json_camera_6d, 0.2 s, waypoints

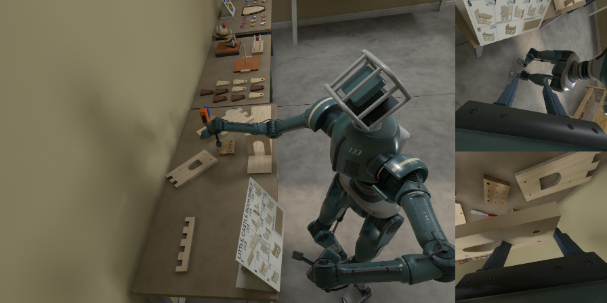R -106 -99 1765, -26 14 95, -82 48 -30, 84. L 316 365 1063, 23 13 96, 59 -80 -4, 50. Base. Camera 1386, -17 -71 -68
{"right": {"position": [-0.106, -0.099, 1.765], "rotation": [0.503, 0.864, 0.012, -0.823, 0.483, -0.299], "gripper": 0.084}, "left": {"position": [0.316, 0.365, 1.063], "rotation": [-0.771, -0.580, 0.262, 0.592, -0.805, -0.037], "gripper": 0.050}, "base": [0.000, 0.000, 0.000]}

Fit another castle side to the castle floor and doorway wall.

{"right": {"position": [-0.105, -0.100, 1.763], "rotation": [0.509, 0.861, 0.018, -0.821, 0.492, -0.288], "gripper": 0.074}, "left": {"position": [0.317, 0.365, 1.062], "rotation": [-0.773, -0.579, 0.260, 0.591, -0.806, -0.037], "gripper": 0.050}, "base": [-0.009, 0.005, -0.085]}
